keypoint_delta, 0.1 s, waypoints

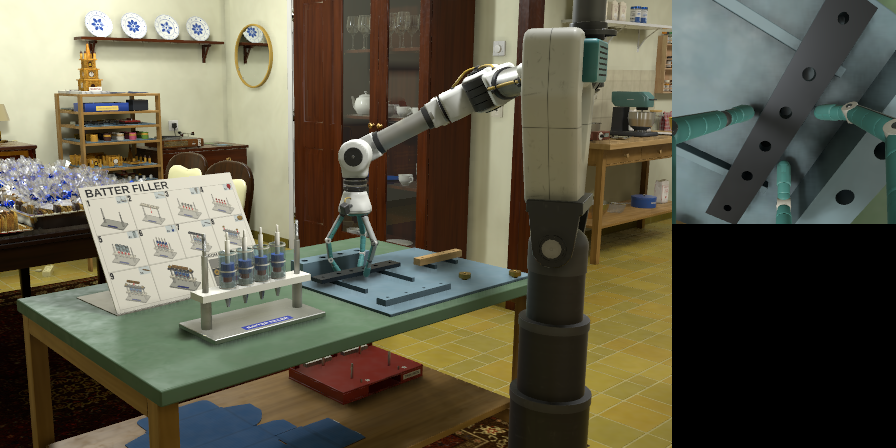R 49 478 1872, 0 100 0, -65 0 76, 70, tips 0 -41 199, 36 21 200, -36 20 200. Base. Camera 507, 0 19 98, 100 0 0

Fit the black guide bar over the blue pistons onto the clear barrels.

R500501500495500507506500493t500505500i495497500m505498500 B500500500
